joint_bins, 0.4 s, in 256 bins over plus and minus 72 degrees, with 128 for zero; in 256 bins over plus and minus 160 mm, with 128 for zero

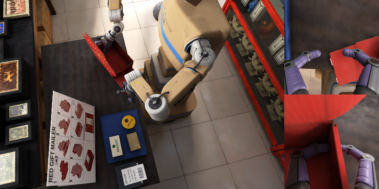R joints 87 21 -128 101 -19 -51 -136, 508 -127 23, 70 19 -69, 26 -96 0, 13, tips 0 -13 129, 0 17 130. L joints 84 38 -103 116 -65 -25 -93, 372 207 22, 21 -13 -97, 22 -96 17, 46, tips 0 31 130, 0 -31 131. Torso joints 405. Base. Camera 441 700 1191, -13 -38 -92, -97 23 4

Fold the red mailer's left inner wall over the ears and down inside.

127 134 125 127 144 139 107 0 128 128 128 128 128 128 128 128 128 128 128 128 128 93 128 128 128 128 128 128 128 128 128 128
